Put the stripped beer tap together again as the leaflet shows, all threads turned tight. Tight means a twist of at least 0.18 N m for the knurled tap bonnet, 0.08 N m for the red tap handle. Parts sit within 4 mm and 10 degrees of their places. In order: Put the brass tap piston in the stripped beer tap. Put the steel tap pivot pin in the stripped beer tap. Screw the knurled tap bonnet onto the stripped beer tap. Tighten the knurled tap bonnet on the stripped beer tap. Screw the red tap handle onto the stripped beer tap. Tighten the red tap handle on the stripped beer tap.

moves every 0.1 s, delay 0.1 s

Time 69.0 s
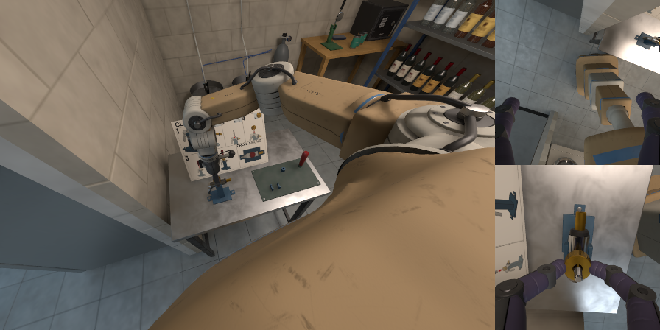C554 R467641336500600500523500403022t500481645i500519646e515549340 L398528264500600500576500564126t500575646i500426647e424468211 E460554

R501499499500551500500
R501499499500551500500e498500499
R501499499500552500500
R501499499500551500500e498500499
R501499499500553500500e498497499
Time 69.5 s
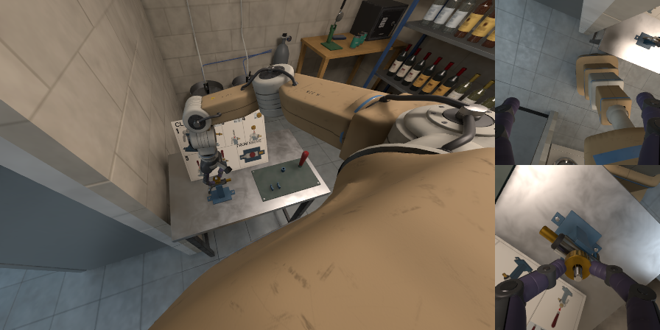C554 R467641336500600500433500426022t500480645i500519646e515550340 L398528264500600500576500564126t500575646i500426647e424467211 E460554

R501499499500552500500
R501499499500551500500e499501499
R501499499500553500500e497500499
R501499499501553500500e497498499
R501499499500551500500
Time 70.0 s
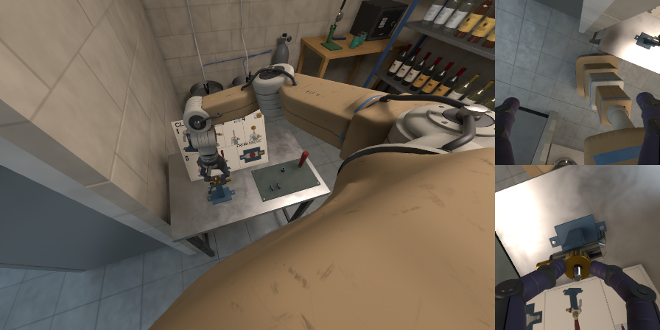C554 R467641336500600500401500514022t500480645i500519646e515550340 L398528264500600500576500564126t500575646i500426647e423467211 E460554

R501499499500552500500e498501499
R501499499500549500500
R501499499500531500500
hold
hold
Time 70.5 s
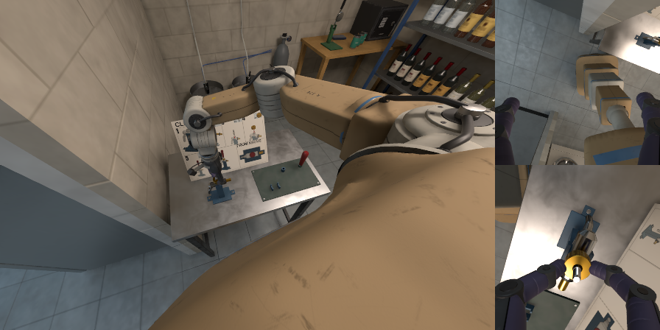C554 R467641336500600500438500578022t500480645i500519646e516551340 L398528265500600500577500564126t500575646i500426647e424468212 E460554

hold
R501499499500500500500t500513495i500481493
R501499499500501500500t500499500i500499500
Rt500498500i500502500
R501499499500498500500t500497500i500504500
R501499498500492500500t500495500i500506500
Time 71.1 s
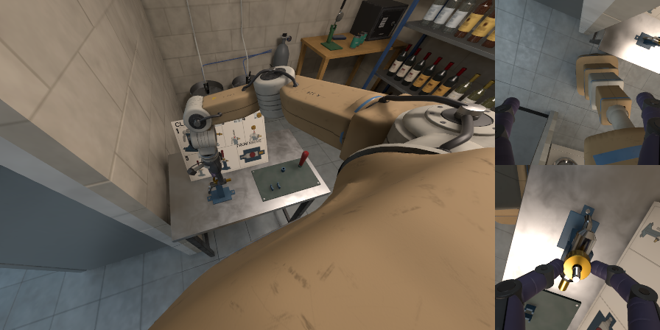C554 R467641336500600500438500579027t500478646i500521646e516551340 L398528265500600500576500564126t500575646i500426647e424467212 E460554

R501499498500483500500t500494500i500507500e496494499
R501498499500467500500i500504500
R501498499500453500500
R501498499500448500500
R501499499500446500500
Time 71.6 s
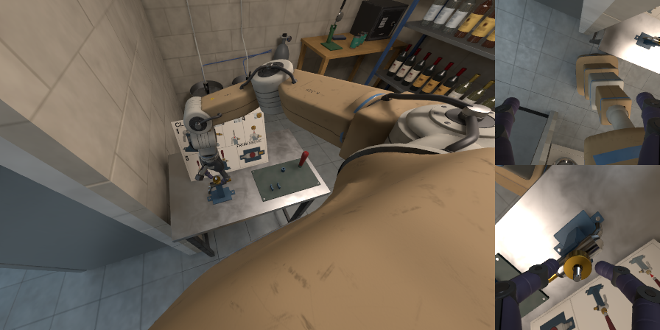C554 R467642336500600500405500532039t500471646i500527646e515548340 L398528264500600500576500564126t500575646i500426647e424467211 E460554

R500498499500446501500e493488499
R501498498500446500500i500500501
R501498499500447500500
R501499499500446500500
R501499499500447500500e494489497
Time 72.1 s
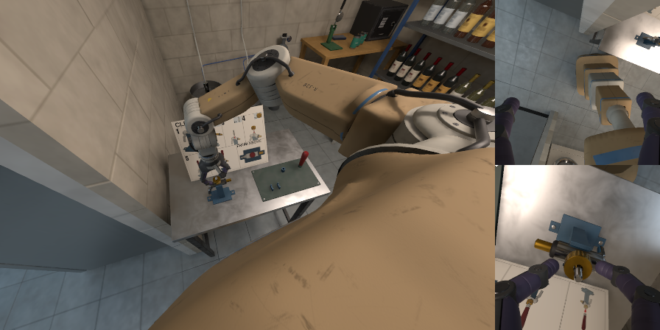C554 R467642336500600500422500437040t500471646i500528647e513542340 L398528264500600500576500564126t500575646i500426647e423468211 E460554

R501498499500446500500
R501498499500447500500
R501498499500447500500
R501499499500447500500e496499498
R500498499500445500500
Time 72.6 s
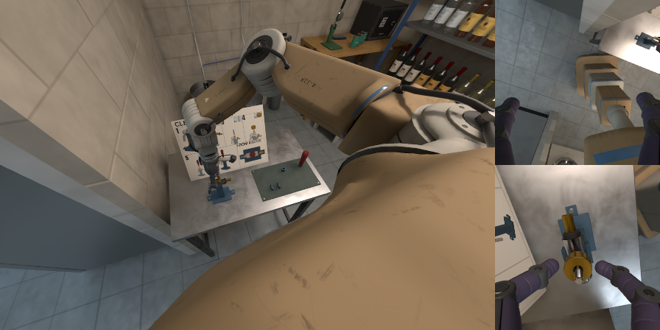C554 R467641336500600500513500401040t500471646i500527647e510536338 L398527264500600500577500564126t500575646i500426647e424467212 E460554

R501499499500446500500e498502499
R501499499500446500500e500503499
R502499499500446500500e500501499
R501498499500446501500e500500500
R501498499500447500500e500502499
